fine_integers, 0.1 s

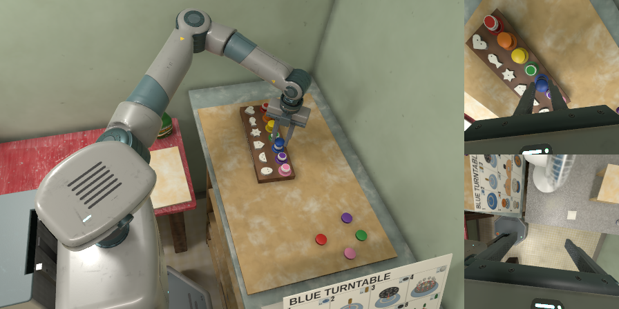R 344 -495 1341, 0 0 -100, 0 -100 0, 128. L 572 376 945, -1 0 -100, 83 -56 0, 34. Base. Camera 167 -302 1888, 19 56 -81, 97 -24 6
34390,-49451,134051,-31405,1,33,12800,57159,37569,94461,-27737,-14698,70,3356,0,0,0

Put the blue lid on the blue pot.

34376,-49444,134055,-31405,2,22,12800,57172,37613,93924,-27734,-14699,64,2867,-4,-4,-4
